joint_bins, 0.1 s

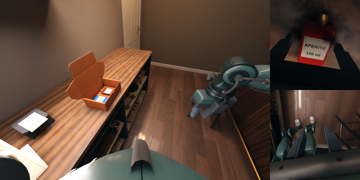R joints 104 67 -98 130 -84 90 62, 345 -251 1086, 1 0 -100, 0 -100 0, 40. L joints 5 104 -84 57 -14 48 7, 93 767 921, 1 0 -100, 100 -7 1, 88. Torso joints 486. Base. Head 3 42. Camera 113 4 1421, 74 4 -67, 5 -100 0

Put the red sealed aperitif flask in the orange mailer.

128 128 128 128 128 128 128 92 128 128 128 128 128 128 128 141 128 128 128 128 128 128
